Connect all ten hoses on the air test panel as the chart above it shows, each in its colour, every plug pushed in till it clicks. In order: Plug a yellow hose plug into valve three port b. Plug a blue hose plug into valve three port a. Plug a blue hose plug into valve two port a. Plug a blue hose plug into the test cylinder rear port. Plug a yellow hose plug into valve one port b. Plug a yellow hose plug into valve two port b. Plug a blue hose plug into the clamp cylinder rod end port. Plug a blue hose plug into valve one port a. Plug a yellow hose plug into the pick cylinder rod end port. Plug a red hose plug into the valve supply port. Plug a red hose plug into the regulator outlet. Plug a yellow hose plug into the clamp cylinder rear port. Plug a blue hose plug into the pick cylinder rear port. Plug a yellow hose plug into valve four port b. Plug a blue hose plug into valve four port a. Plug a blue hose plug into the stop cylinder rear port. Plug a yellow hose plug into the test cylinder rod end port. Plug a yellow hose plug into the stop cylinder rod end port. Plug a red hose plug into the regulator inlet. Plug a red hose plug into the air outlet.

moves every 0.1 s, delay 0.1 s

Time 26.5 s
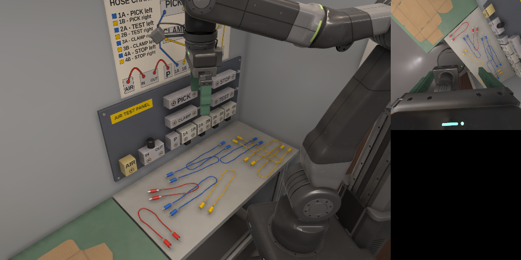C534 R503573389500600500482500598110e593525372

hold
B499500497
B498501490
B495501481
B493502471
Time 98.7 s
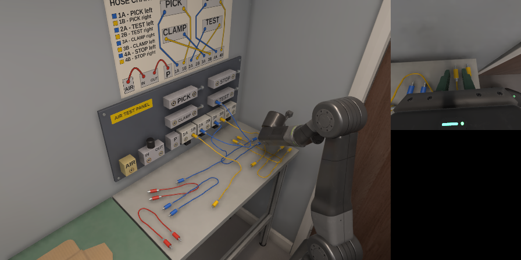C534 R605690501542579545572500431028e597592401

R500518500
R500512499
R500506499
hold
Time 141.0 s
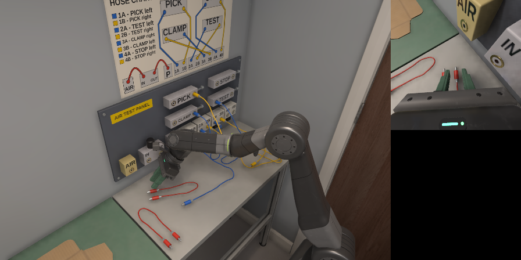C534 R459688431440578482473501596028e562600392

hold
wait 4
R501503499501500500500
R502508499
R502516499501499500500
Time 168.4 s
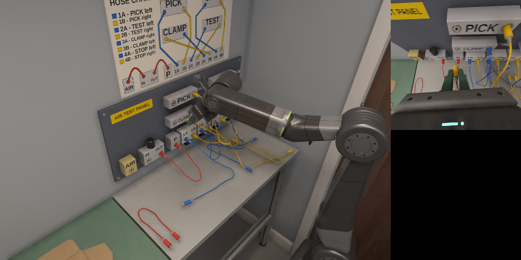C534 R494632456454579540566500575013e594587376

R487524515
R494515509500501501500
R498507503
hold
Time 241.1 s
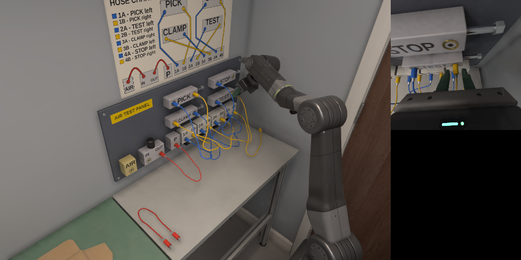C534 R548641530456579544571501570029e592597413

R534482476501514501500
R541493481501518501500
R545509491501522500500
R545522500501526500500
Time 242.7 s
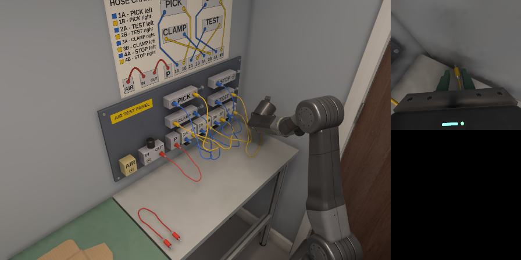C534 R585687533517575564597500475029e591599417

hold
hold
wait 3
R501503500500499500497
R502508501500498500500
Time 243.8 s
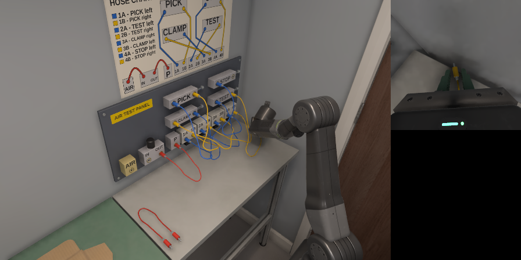C534 R586695535515576564597500477026e591602421

R501504500
hold
hold
R500500499500500500474
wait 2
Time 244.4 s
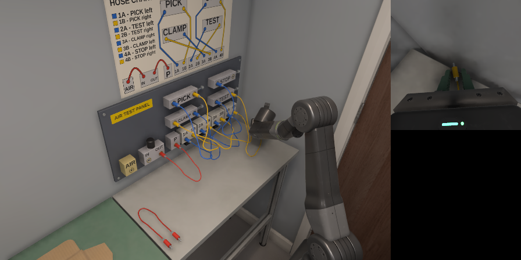C534 R586697535515575564597500477026e591603423

hold
hold
hold
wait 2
R500492497
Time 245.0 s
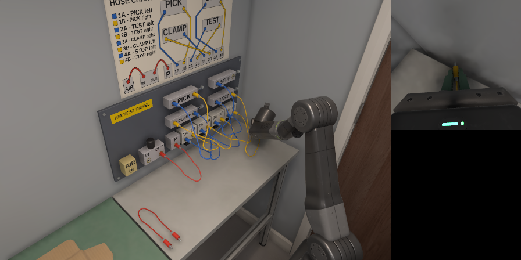C534 R586697535515575564597500477013e591603423

R500483495500499500500
R496467491501495500500
R493455488500490500500
R489445485500485500500
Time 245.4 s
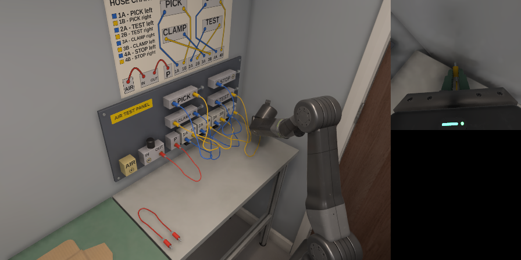C534 R585690534513575565598500480013e592600418

R484442485500481500500
R482441484500479500500
R482441485499477500500
R481441485499476500500
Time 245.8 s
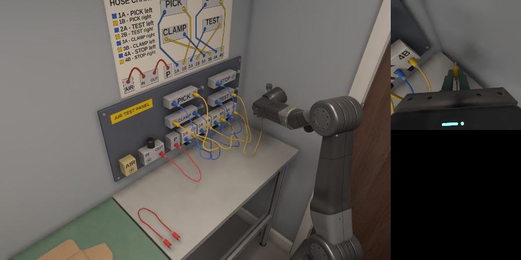C534 R579665527495575566600500507013e597592403

R480442486500475500500
R479443487500476500500
R477443489500477500500
R473447494500478500500
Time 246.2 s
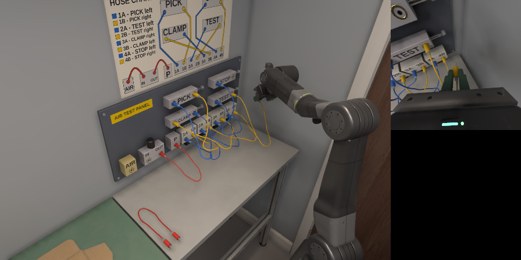C534 R570640521472575560591500542013e600590395

R470453500500481500500
R469470510500486500500
R471487518500490500500
R478498518500494500500
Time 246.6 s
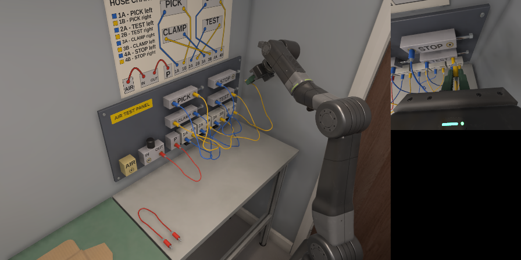C534 R557620522457575550575500566013e598592402

R486501513500497500500
R494500506
hold
hold
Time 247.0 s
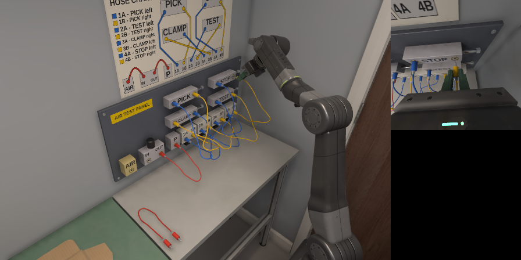C534 R550620528454576546571500571013e594596411

hold
hold
hold
hold
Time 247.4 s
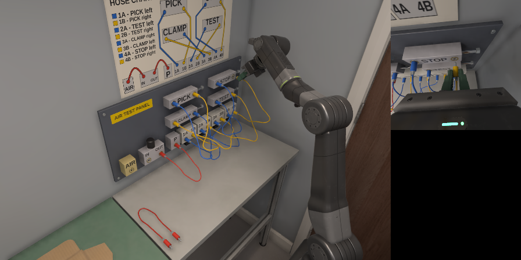C534 R550620528454575547571500570013e594596411

hold
R499499499
R497499500
R496500501
R496499501
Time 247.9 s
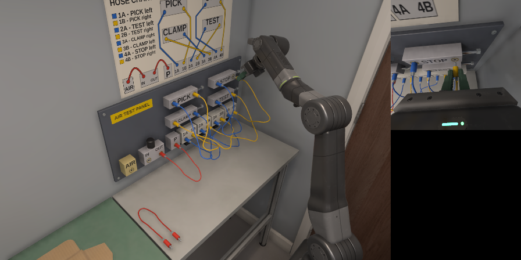C534 R550620528454576547571500570013e593596411

R497498502
R497498502
R497499502
R497499502
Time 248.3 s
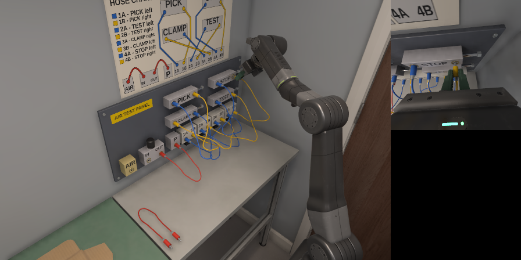C534 R548620530454576547571500570013e592597413

R496500502
R496500503
R496500503
R495500503
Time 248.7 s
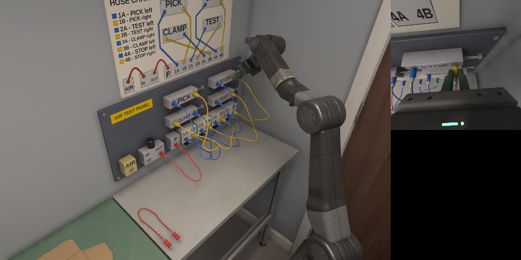C534 R547620531454576546571500571013e591598415

R494500504
R493500505
R493500506
R493500505
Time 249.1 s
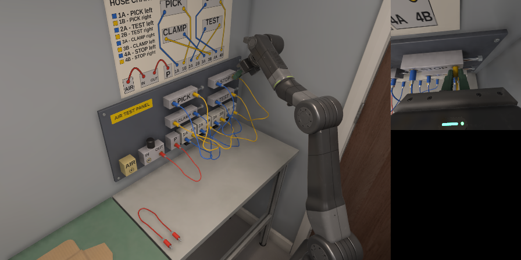C534 R546620532455576546571500570013e590600417

R499500500500500500500
R499500499501500501500
hold
hold
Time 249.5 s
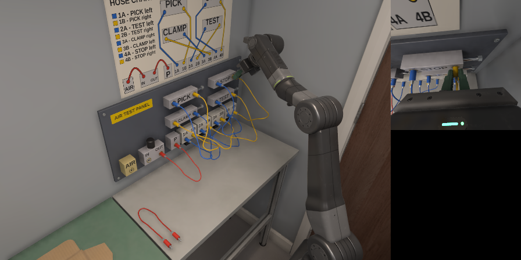C534 R546620532454576546571500570013e590599417

hold
hold
R500499499
hold
hold
hold
R500499499500500500516
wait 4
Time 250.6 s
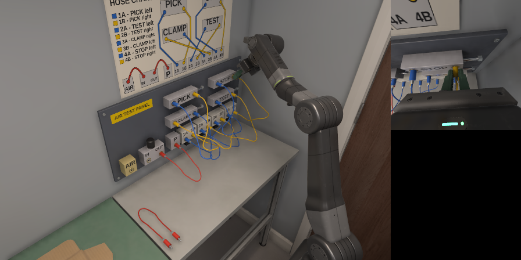C534 R546620532454576546571500570013e590599417

R500499498
hold
R503496495
R507492492
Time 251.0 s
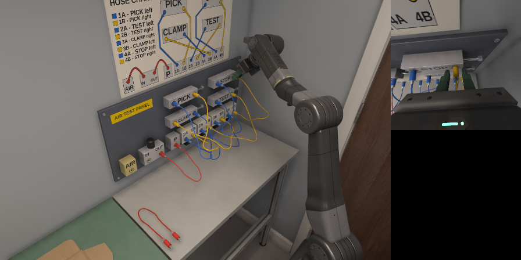C534 R546620532454576546571500570029e591599416

R513486483501497501500
R518482472500493500500
R517484459500489500500
R509493450500486500500
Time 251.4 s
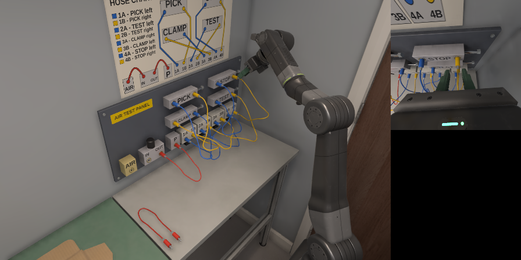C534 R552614523451576543566500575029e595596410

R499501444499483499500
R493508442499481499500
R489513442499479499500
R486515443499478499500
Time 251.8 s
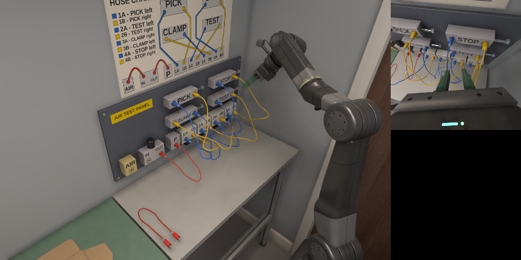C534 R552616499442576529544500590029e601589393

R484516445500477499500
R484517446500475499500
R484518446499474499500
R484518447499474499500
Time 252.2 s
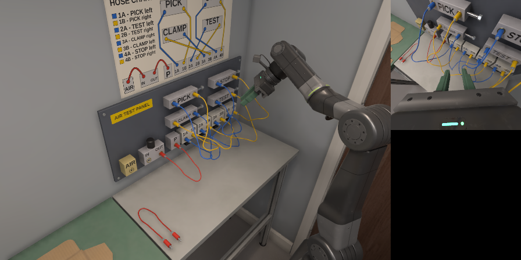C534 R545623475436577507509499600029e604587381

R484517448499474499500
R484517448499474499500
R484518448500473499500
R484517448500472499500
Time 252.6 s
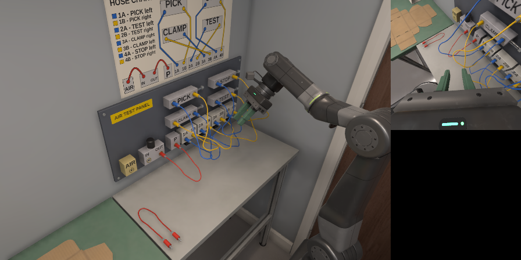C534 R538631452440577481471500596029e606586375

R484517449500473499500
R484517449500473499500
R485517449500472499500
R485517449500472499500
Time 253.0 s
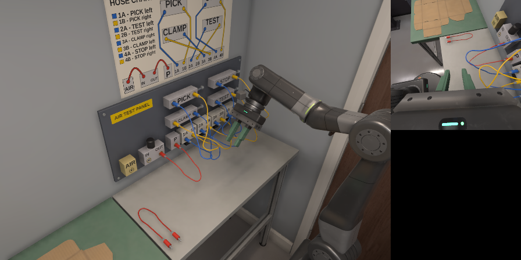C534 R531639429453578459434500575029e606586372

R485517449500473499500
R485517450500473500500
R484517450500474500500
R484517449501474500500
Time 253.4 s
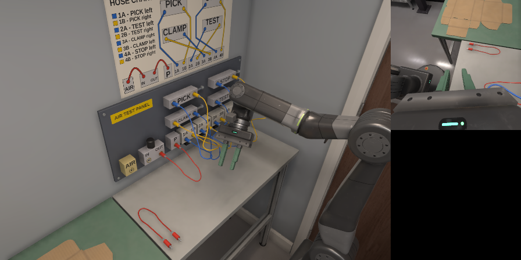C534 R524647407474579444409500542029e604586372

R485517448501474500500
R485517449500475500500
R484518449500475500500
R483518449501476500500
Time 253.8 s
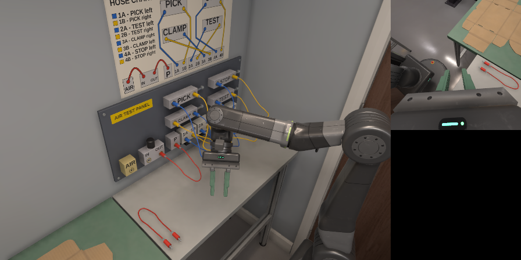C534 R517654384497580440400500505029e598587373

R480519451501477500500
R477520453500478500500
R471522461500480500500
R466524471500482501500
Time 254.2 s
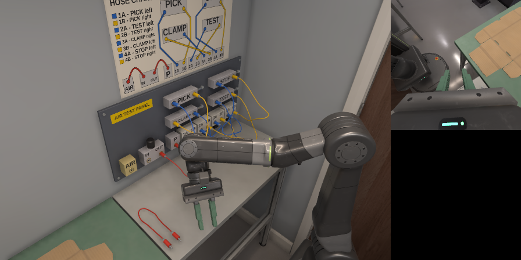C534 R509662365516580443404501473029e586589372

R461523490500483501500
R459520509500484500500
R459519526500487500500
R460520536500489501500
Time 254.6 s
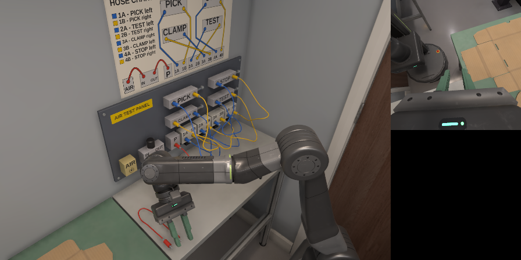C534 R493672360531581450414501448029e562597370

R467523535500493501500
R475527527
R487524515
R496518506
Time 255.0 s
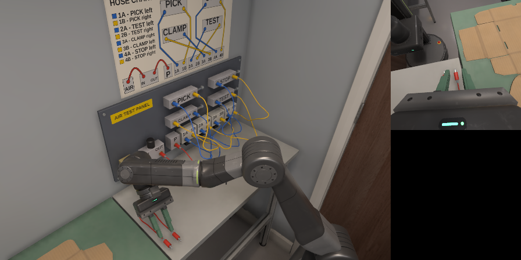C534 R478682374536581453421500439029e543609376

R500509501
R501503500
hold
hold
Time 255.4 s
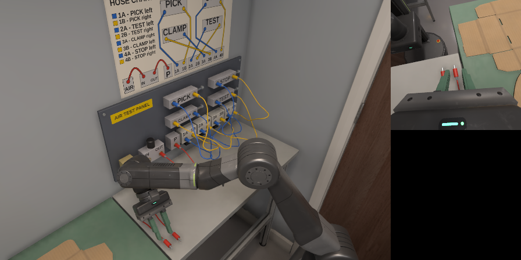C534 R476688375536581453420500439029e540611377

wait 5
R502499501
hold
hold
hold
R503501498500499500500
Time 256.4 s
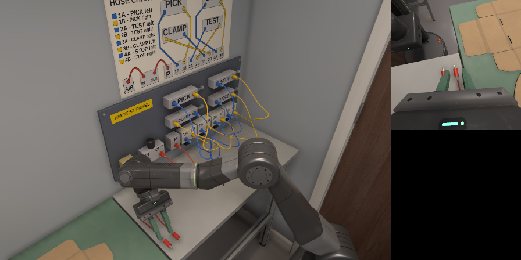C534 R477688376536581453420500439029e541611377

R505504497499497500500
R506508496499493499500
R506513497498491498500
R502516499498493499500
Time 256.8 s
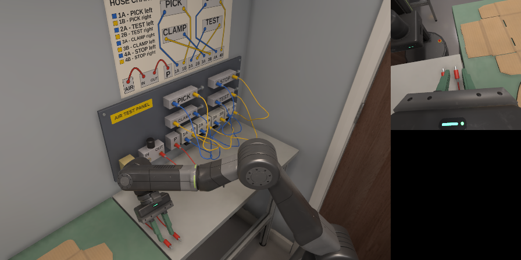C534 R478690375539580455424500435029e540612376

R499516503499496500500
R499512503
R499508503
hold
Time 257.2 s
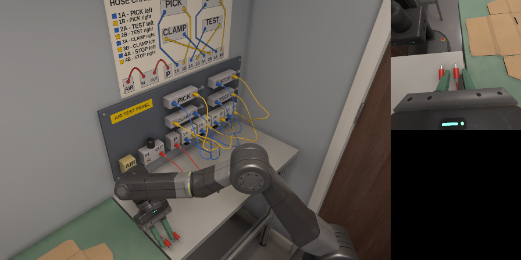C534 R478696375543579456429500430029e536615376

hold
R500500500500500500471
hold
hold
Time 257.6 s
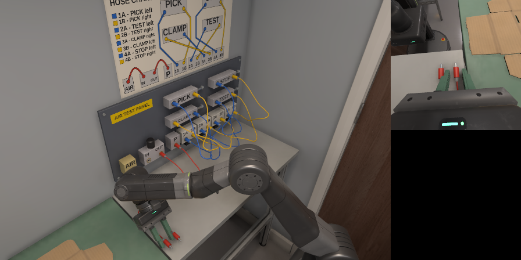C534 R478697375543579456429500430029e535616376

hold
hold
R501500500
hold
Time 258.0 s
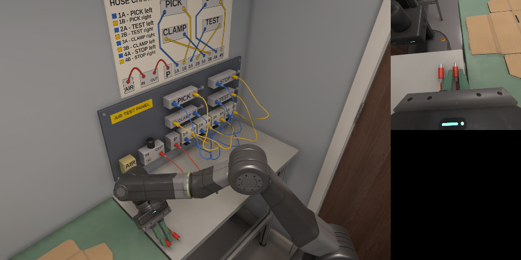C534 R477697375544578456429500430012e535616376

hold
R504494498
R506487496501502500500
R508477496501510500500
R509471498500519500500
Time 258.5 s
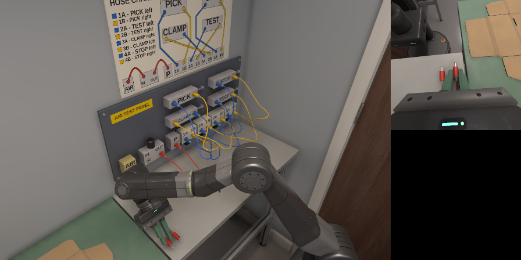C534 R479694374542579455427501432012e537614376

R506469509499526501500
R502471519499531501500
R499475524500534500500
R497478525500535500500
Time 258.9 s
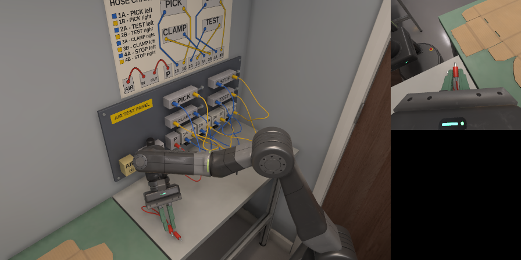C534 R480681379519579442405500468012e549605380

R497481525500535500500
R497483525500535500500
R497484524500535500500
R497485524500535500500
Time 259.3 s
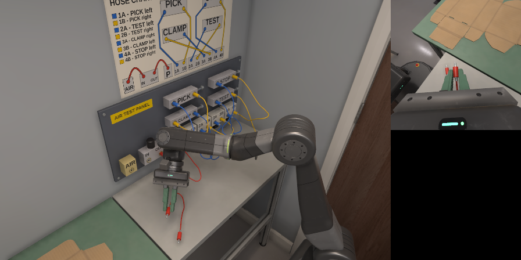C534 R479674389491579439401500515012e563598384

R496486524501535501500
R496486524501535501500
R496486524500535500500
R496487524500535500500
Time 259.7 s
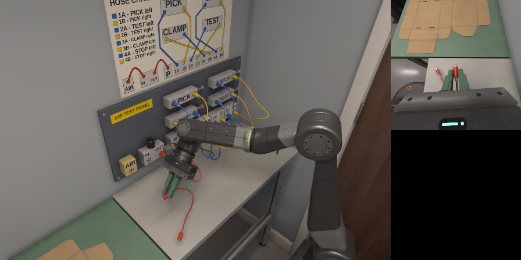C534 R476667401457578455427500569012e576592382

R496488525501535500500
R496489525501535500500
R495490525500535500500
R494491525500534500500
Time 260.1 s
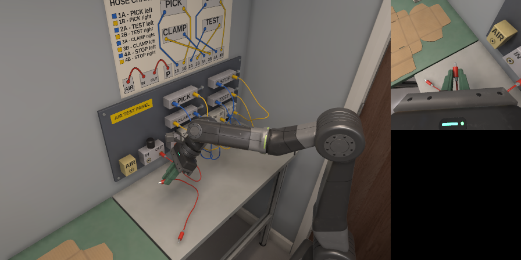C534 R474663411442579479467500594012e585589377

R493492525501532500500
R493494524501530500500
R493497524501529500500
R492499525501529500500
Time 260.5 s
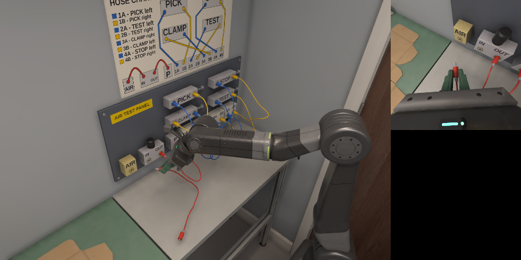C534 R472660422439579509515501599012e586589375

R489504526501529500500
R487510525500528500500
R486517522500525501500
R487521517501521501500
